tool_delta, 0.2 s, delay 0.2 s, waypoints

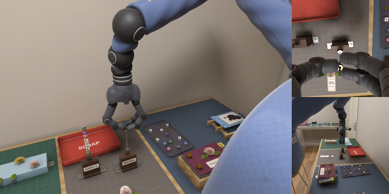R -75 435 609, 0 100 0, 96 0 28, 1, tips 0 -14 159, 15 8 159, -15 13 160. Camera 609, 0 46 89, 100 1 0

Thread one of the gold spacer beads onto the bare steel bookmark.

R500500554499500499499t500503498i500500500m500495497
